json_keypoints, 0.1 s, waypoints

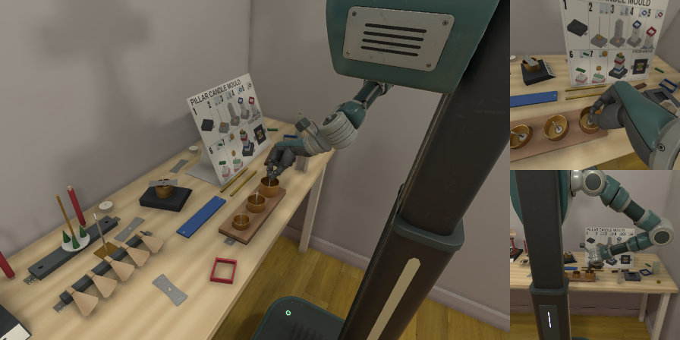R 259 -145 77, 26 42 -87, 86 -52 0, 0, tips 15 41 125, 17 54 126, 6 43 69, -10 41 62, -22 40 56. Base. Camera 0 478 530, 38 -75 -55, -87 -48 5
{"arm": {"points": [228.8, -195.8, 181.2, 250.9, -140.3, 76.7, 268.1, -150.6, 76.7], "thumb": [15.5, 40.6, 124.6], "index": [16.6, 54.0, 125.5], "middle": [6.3, 43.5, 69.0], "ring": [-10.3, 41.0, 61.7], "little": [-21.8, 40.4, 55.5]}, "base": [0.0, 0.0, 0.000]}

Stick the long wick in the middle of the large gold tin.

{"arm": {"points": [230.3, -196.0, 186.1, 252.4, -140.5, 81.5, 269.5, -150.9, 81.5], "thumb": [15.9, 45.4, 123.2], "index": [17.3, 49.3, 124.0], "middle": [6.3, 43.5, 69.7], "ring": [-9.5, 41.1, 62.5], "little": [-21.4, 40.4, 55.4]}}
